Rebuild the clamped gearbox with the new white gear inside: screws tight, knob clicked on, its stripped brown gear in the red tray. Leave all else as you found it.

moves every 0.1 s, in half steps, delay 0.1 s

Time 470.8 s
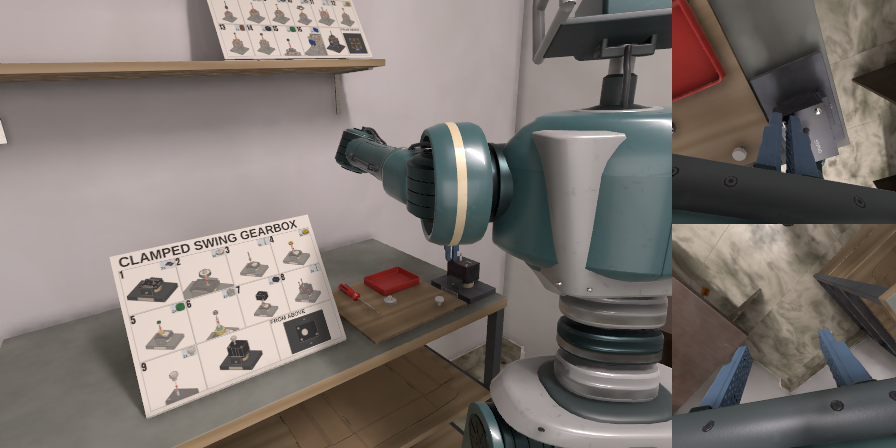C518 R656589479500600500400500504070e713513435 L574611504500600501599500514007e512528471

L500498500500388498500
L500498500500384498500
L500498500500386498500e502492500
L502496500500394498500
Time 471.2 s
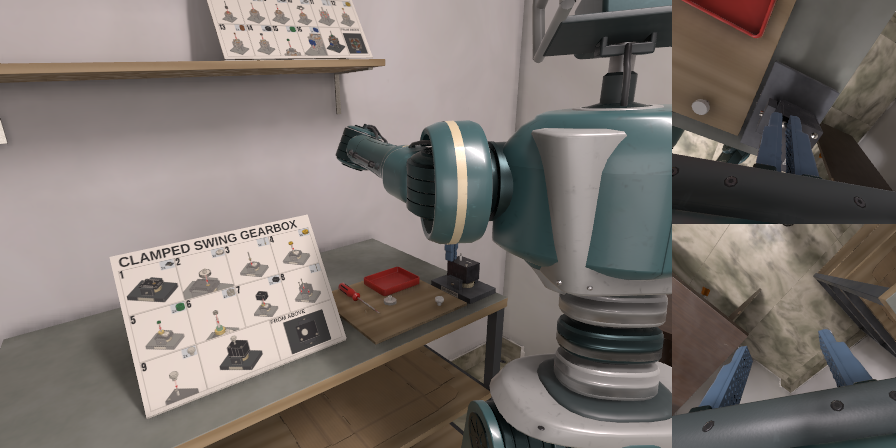C518 R656590479500600500400500504070e713513435 L574611504500600501557499582007e512527471

L502498500500432498500
L500498500500474500500
hold
L500500500
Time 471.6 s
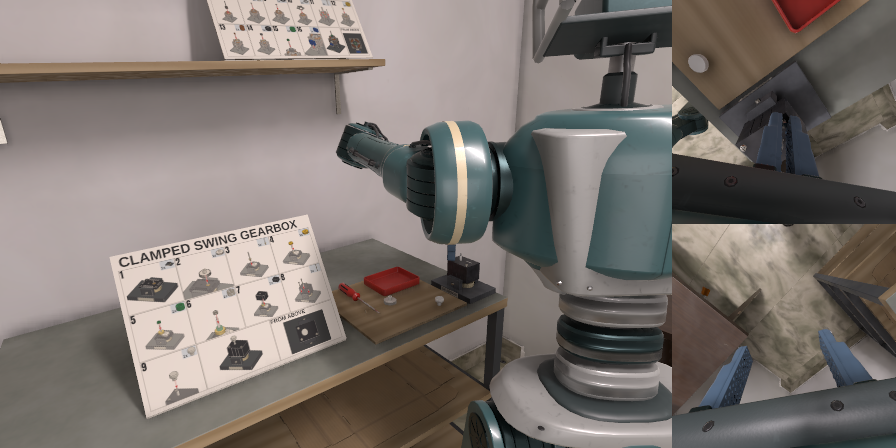C518 R656589479500600500400500504070e713513435 L574610504500600501529499596007e512526471

hold
hold
L500502500
L500504500500500500507
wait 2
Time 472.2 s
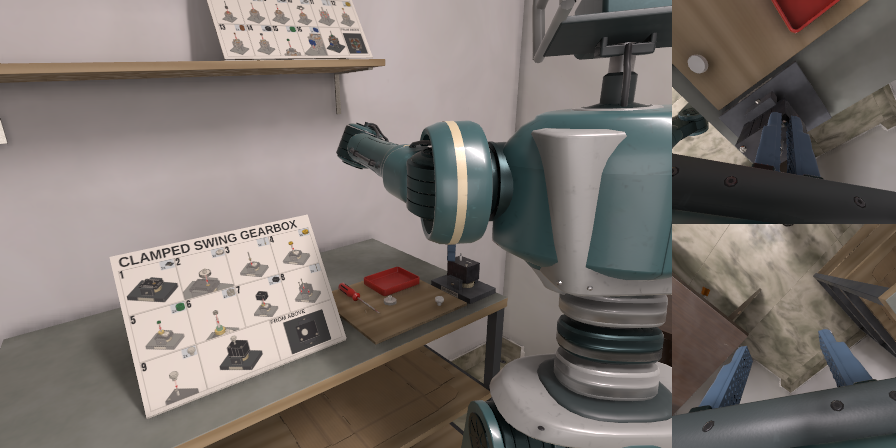C518 R656590479500600500400500504070e713513435 L574611504500600501530499595013e513526471

hold
L500496500
L502478500
L502460502500506500500
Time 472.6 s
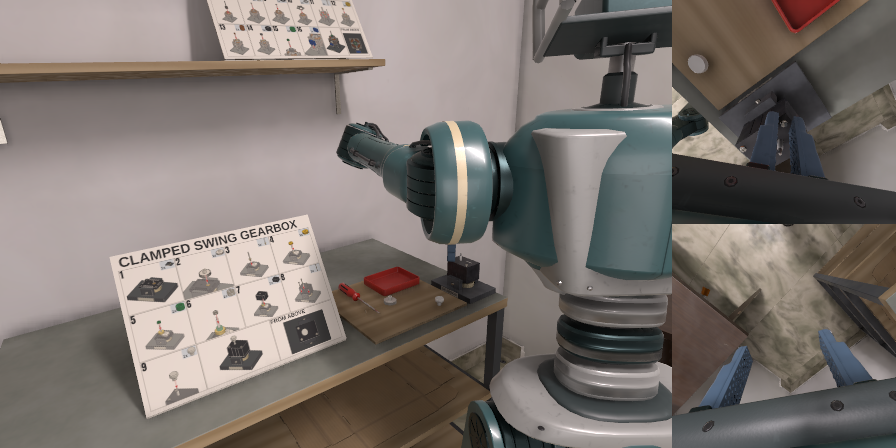C518 R656590479500600500400500504070e713513435 L574609504500600501530499595014e512526471

L504466502500546500500
L504484502500588500500
L504498504500610502500e504502502
L504500506500616502500
